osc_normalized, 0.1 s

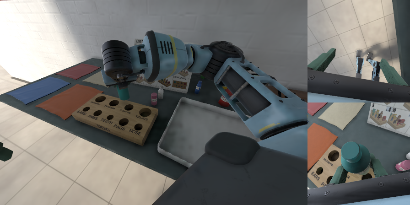R 632 -166 161, 68 -17 -71, -24 -97 1, 51. L 472 214 180, 0 0 -100, 0 -100 0, 110. Base. Head -35 41. Camera 216 -49 404, 61 -44 -66, -58 -81 0

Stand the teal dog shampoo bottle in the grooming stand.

[0.069, 0.071, -0.016, 0.000, -0.004, 0.024, 0.14, 0.000, 0.000, 0.000, 0.000, 0.000, 0.000, -1.00, 0.000, 0.000, 0.000, 0.000, 0.000]
